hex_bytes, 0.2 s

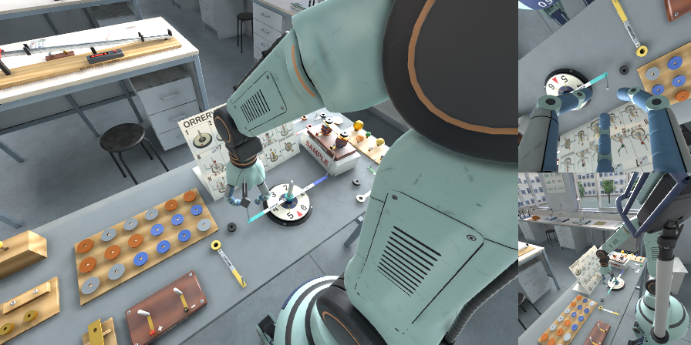R -31 504 324, 2 100 0, -89 2 45, 43, tips 0 -30 147, 26 15 147, -25 15 147. Base. Camera 1541, 0 78 63, 100 0 0

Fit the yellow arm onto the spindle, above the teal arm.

A0590E8FC7FE7E99D0B26800800800800800800800800800800800800
